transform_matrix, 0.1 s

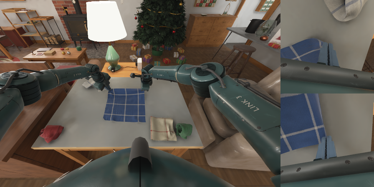R 658 -18 820, 35 13 -93, 93 1 35, 2. L 659 226 818, 29 -17 -94, 85 -41 33, 2. Base. Head 0 45. Camera 111 0 1320, 71 0 -71, 0 -100 0
right matrix: -0.056 0.935 0.350 0.658 0.992 0.011 0.130 -0.018 0.117 0.355 -0.928 0.820; gripper: 0.002
left matrix: 0.440 0.851 0.287 0.659 0.897 -0.405 -0.175 0.226 -0.033 0.334 -0.942 0.818; gripper: 0.002
base: 0.000 0.000 0.000
head: -0.001 0.786

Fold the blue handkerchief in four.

right matrix: -0.061 0.919 0.391 0.666 0.992 0.011 0.130 -0.021 0.115 0.395 -0.911 0.819; gripper: 0.003
left matrix: 0.441 0.835 0.328 0.666 0.897 -0.405 -0.175 0.223 -0.013 0.371 -0.928 0.817; gripper: 0.003
